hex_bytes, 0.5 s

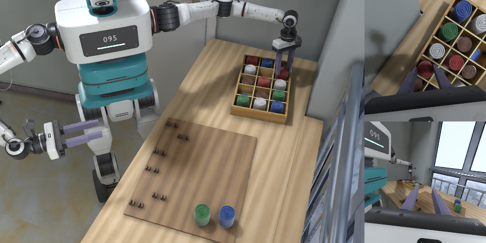R -291 894 800, 94 0 34, 34 0 -94, 44. L 480 1067 1329, 6 99 -13, -91 0 -42, 53. Base. Camera 1935, 0 73 68, 100 0 0

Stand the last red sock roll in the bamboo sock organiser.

800800800800800800A737EB8028B08068028027A0800800800
